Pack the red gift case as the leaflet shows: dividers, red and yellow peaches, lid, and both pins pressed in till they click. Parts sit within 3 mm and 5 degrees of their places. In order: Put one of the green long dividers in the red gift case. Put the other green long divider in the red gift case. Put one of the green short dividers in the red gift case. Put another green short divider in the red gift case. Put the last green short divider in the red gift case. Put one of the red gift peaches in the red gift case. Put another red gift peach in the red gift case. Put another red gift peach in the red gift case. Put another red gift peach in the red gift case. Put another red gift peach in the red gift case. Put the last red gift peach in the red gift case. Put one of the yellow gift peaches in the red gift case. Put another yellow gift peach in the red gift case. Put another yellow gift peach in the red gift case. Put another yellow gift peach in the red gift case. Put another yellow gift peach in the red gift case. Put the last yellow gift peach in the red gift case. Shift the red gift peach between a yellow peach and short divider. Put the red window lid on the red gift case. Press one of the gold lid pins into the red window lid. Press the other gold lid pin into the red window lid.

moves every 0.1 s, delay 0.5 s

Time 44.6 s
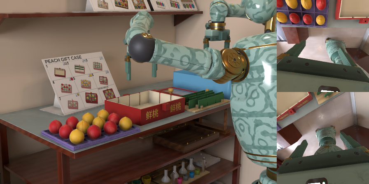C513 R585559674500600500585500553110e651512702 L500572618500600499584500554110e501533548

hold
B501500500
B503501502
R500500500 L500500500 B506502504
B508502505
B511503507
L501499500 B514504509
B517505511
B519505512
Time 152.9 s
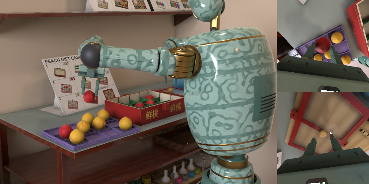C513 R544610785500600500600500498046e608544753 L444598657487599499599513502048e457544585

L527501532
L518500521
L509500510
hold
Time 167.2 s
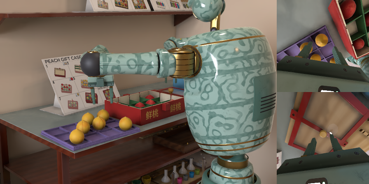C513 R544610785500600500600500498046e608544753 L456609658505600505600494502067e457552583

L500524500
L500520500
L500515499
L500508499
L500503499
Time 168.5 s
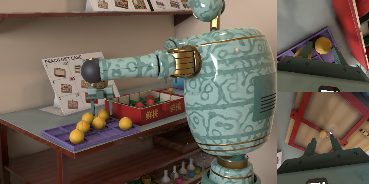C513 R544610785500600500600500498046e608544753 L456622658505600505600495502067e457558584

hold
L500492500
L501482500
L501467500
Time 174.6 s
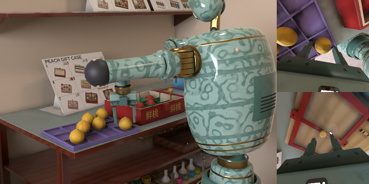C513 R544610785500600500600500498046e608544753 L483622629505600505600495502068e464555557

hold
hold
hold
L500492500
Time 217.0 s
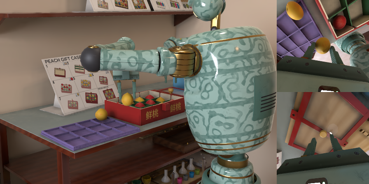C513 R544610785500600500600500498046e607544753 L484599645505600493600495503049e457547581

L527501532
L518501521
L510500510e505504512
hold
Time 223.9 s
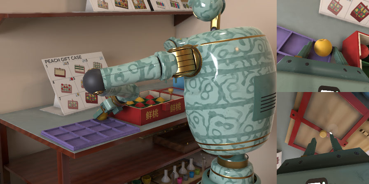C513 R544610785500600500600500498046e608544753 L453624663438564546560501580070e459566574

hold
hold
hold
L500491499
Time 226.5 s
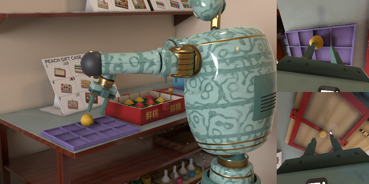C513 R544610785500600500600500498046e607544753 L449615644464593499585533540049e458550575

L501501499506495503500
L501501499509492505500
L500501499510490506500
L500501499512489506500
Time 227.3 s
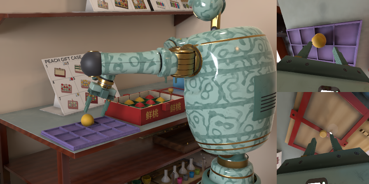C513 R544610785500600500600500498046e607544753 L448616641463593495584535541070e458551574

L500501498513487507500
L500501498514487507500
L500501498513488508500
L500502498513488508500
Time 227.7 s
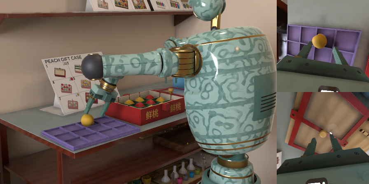C513 R544610785500600500600500498046e607544753 L448617641454589504571534561070e459552569

L500501498513488507500
L500501498514487507500
L500501497513487507500
L500501497512489507500
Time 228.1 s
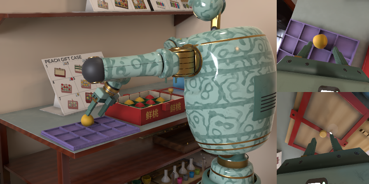C513 R544610785500600500600500498046e607544753 L447617640444582511555527579070e460555566

L500500497511490506500
L500500498510491505500
L500500499508493504500e499503506
L500500499504496503500
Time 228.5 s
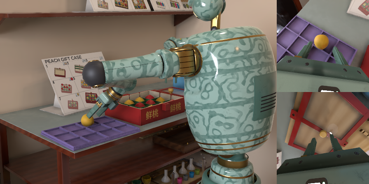C513 R544610785500600500600500498046e607544753 L447618639433572515537516591070e461558566

hold
hold
hold
L496502501
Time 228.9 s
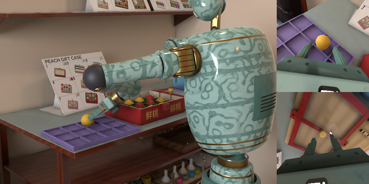C513 R544610785500600500600500498046e607544753 L447618638425564515524504597070e461562567

L491506502
L486510503
L484511503
L486509502
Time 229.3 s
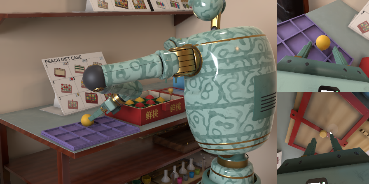C513 R544610785500600500600500498046e607544753 L447618638422561515519500598070e460562568

L490507502
L495504501
hold
hold
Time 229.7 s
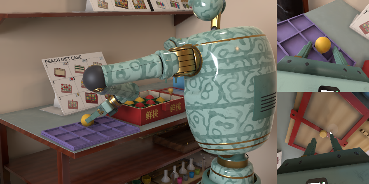C513 R544610785500600500600500498046e607544753 L443622639422561515519500598070e460562568

L501500499500500500478
hold
hold
L500499500
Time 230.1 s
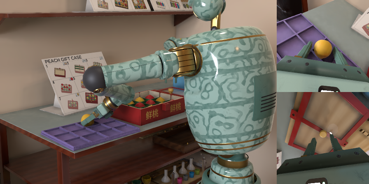C513 R544610785500600500600500498046e607544753 L439624640422561515519500598070e460563569

hold
hold
hold
L501491500
L501483499
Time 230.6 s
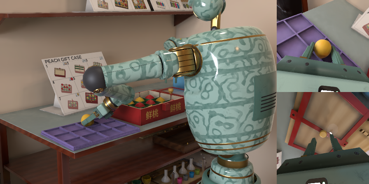C513 R544610785500600500600500498046e607544753 L439624640422561515519500598052e461563569

L500481497498501499500
L500485495495503497500
L500492494491505494500
L501497494488508492500
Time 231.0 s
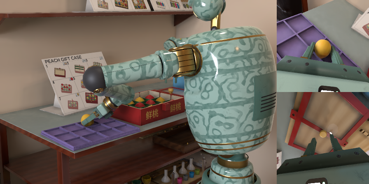C513 R544610785500600500600500498046e607544753 L439624640422561514519500598051e461563569

L501499494486509492500
L501499494485509491500
L501500493485509491500
L501501493485509491500e499491502
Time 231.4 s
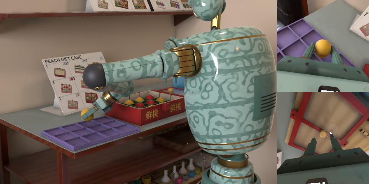C513 R544610785500600500600500498046e607544753 L439618639425564514522504598051e461560566

L501501493485509491500
L501501493485509491500
L501500493485509491500
L501500493485509491500
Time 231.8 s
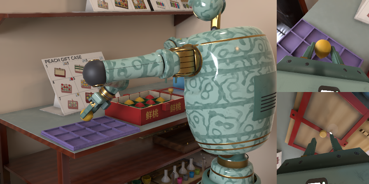C513 R544610785500600500600500498046e607544753 L439618636435576508535520591051e461557564

L501500492485508491500
L501500492486508491500
L501500492486509491500
L501500492485509491500
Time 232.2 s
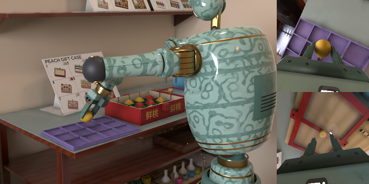C513 R544610785500600500600500498046e607544753 L439618633447585499550533580051e461554564

L501499492485509491500
L501499492485509491500
L501499492485509491500
L501499492485508491500
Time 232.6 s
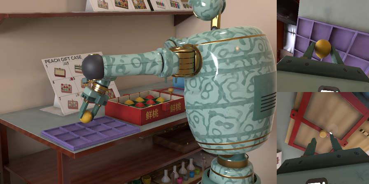C513 R544610785500600500600500498046e607544753 L440619631456589488563540567051e460552567

L500499492485508491500
L500498492485509491500
L500498492485509491500
L501498492485509491500
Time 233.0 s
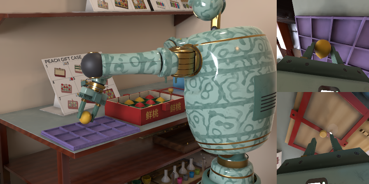C513 R544610785500600500600500498046e607544753 L440619627466591474577542548051e459551572

L501498492485509492500
L500498492485509492500
L499498492485509491500
L499497492485509491500
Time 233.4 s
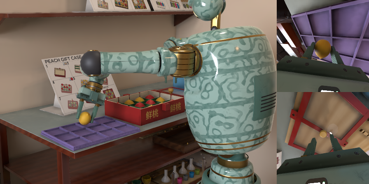C513 R544610785500600500600500498046e607544753 L440619624475587457588539526051e458550578

L500497492485509491500
L500497493485509491500
L500498493485509491500
L499499492485509491500
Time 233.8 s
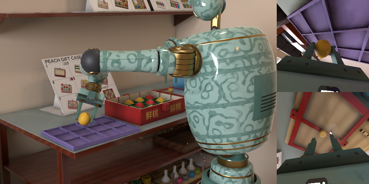C513 R544610785500600500600500498046e607544753 L440618621479579442595530507051e457549584

L499500493486508492500
L499501494488507493500
L499507495493504496500e501501512
L500514496
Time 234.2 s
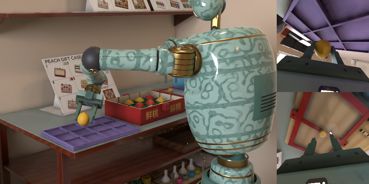C513 R544610785500600500600500498046e607544753 L440617618481567428598516489051e457549591

L500516498
L500514499
L501508499
hold
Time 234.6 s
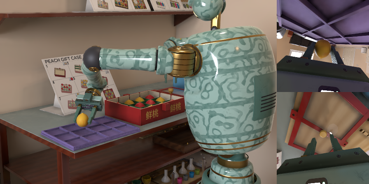C513 R544610785500600500600500498046e607544753 L439617615480556420597503477051e457549598

hold
L500499500
hold
L500501500
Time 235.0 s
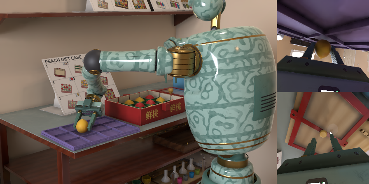C513 R544610785500600500600500498046e607544753 L439624614480554419597501476051e457552600

L500502500500500500517
hold
hold
hold
L501499501
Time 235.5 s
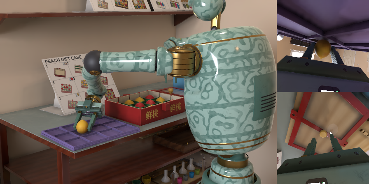C513 R544610785500600500600500498046e607544753 L439624614480555419597501476051e457553600

L502495507
L504490513
L505483518
L505480519501500500500
L504484512507498499500
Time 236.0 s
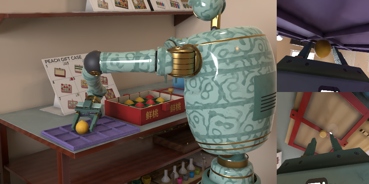C513 R544610785500600500600500498046e607544753 L439625614480555419597501476068e457553600

L502489504514497499500
L499492497518496499500
L499494495519496499500
L499494495519496499500
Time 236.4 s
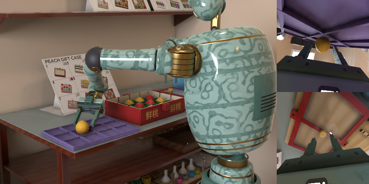C513 R544610785500600500600500498046e607544753 L440620620480555419597501476068e458550604

L499494495519496499500
L498493494519495498500
L498493494519496498500
L498493495519496499500
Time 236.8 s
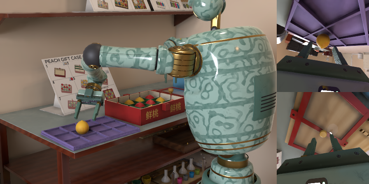C513 R544610785500600500600500498046e607544753 L441616622483568428598504480068e457546597

L498494496519496499500
L498493496519496499500
L498492495518496499500
L498492495517496499500
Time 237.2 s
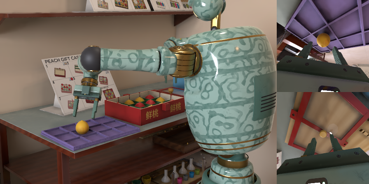C513 R544610785500600500600500498046e607544753 L440613620489587452599507489068e457547580

L499493496516496498500
L499495498510498499500
hold
hold
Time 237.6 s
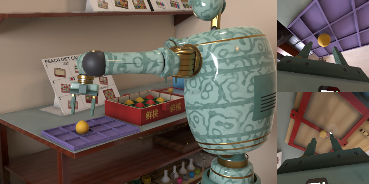C513 R544610785500600500600500498046e607544753 L439611618492597476600508496068e461549563

hold
hold
hold
L501510499
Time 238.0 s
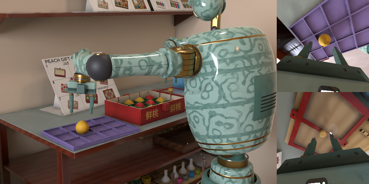C513 R544610785500600500600500498046e607544753 L438608617493600494600507502068e466549552

L502519498
L502525497
L502524498
L502520499
L501515499
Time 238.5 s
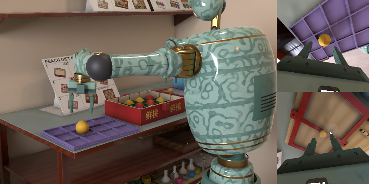C513 R544610785500600500600500498046e607544753 L438608617494600494600507502068e466549552

L500509499
hold
L501500500
L501500500501500500478
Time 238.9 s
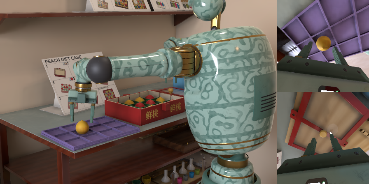C513 R544610785500600500600500498046e607544753 L439619616494600493600506502068e466552552

hold
hold
hold
hold
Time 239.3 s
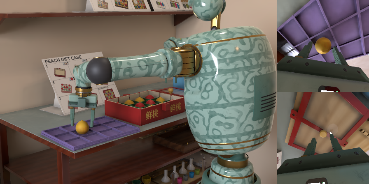C513 R544610785500600500600500498046e607544753 L439622616494600493600506502068e466553553

hold
L500492500
L500482499
L500467499
L501456501
L506451507
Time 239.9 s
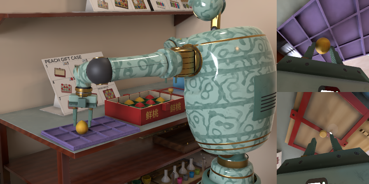C513 R544610785500600500600500498046e607544753 L439622616494600494600506502048e466553552

L512454515
L521470527
L529487537
L534498543
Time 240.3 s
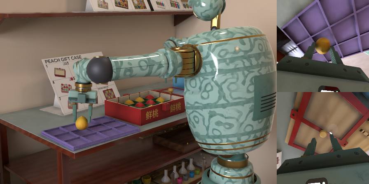C513 R544610785500600500600500498046e607544753 L439615616494600494600506502048e467551551

L534501544
L534502544
L534502544500500499500e490491546
L534503543
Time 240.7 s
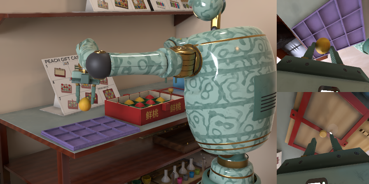C513 R544610785500600500600500498046e607544753 L444598622493600495600507502048e465547555

L534502544
L534502544500500500500
L534502543
L533502543
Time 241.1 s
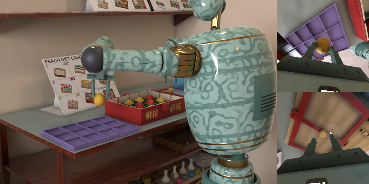C513 R544610785500600500600500498046e607544753 L457598640493600494600507502048e459545571

L531502541
L524502531
L515501520
L507500510
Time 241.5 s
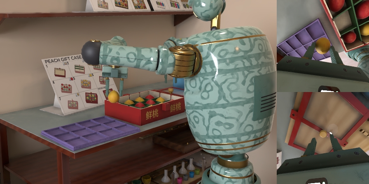C513 R544610785500600500600500498046e607544753 L471600659494600493600506502048e457542592

L503499503
hold
hold
L500506499
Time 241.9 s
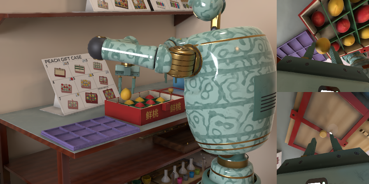C513 R544610785500600500600500498046e607544753 L483601675494600493600507502048e460540611

L501514498
L501520498
L501522499
L501524499
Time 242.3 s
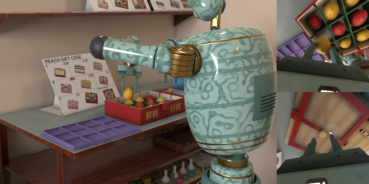C513 R544610785500600500600500498046e607544753 L485601677494600494600506502048e461540614

L501525499
L500523499
L500520500
L501516500
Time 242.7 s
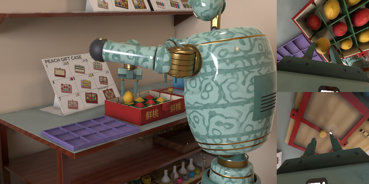C513 R544610785500600500600500498046e607544753 L485605677494600494600506502048e460543614

L501511500
L500507499
L500503499
hold
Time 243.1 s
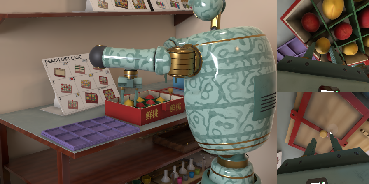C513 R544610785500600500600500498046e607544753 L485616677494600494600506502048e460550615

hold
L500500500500499500506
hold
L501500500500500500500
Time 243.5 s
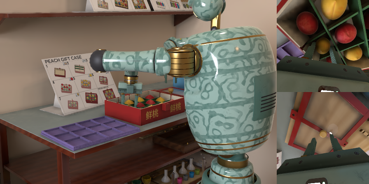C513 R544610785500600500600500498046e607544753 L485622677494600494600506502048e460554615

hold
L500495499
L499487498
L498475499
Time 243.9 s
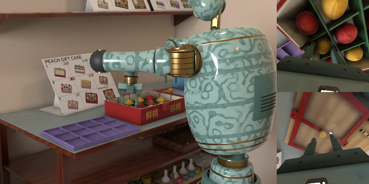C513 R544610785500600500600500498046e607544753 L485622677494600494600507502054e460554615

L499463499
L507457503500500499500
L520459509500500497500
L533470516501500496500
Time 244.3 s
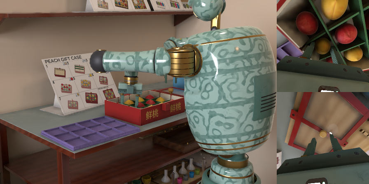C513 R544610785500600500600500498046e607544753 L485622677494600494600506502054e460554615

L544485522501500496500
L551496526501500495500e517501537
L552500527501500495500
L553501527502500495500
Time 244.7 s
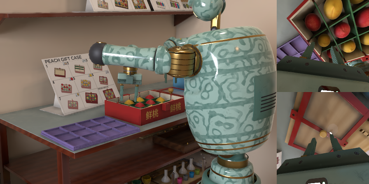C513 R544610785500600500600500498046e607544753 L485608677494600494600506502054e460545614

L553500526502500495500
L552500526502500495500
L552500526502500495500
L544500523502500496500
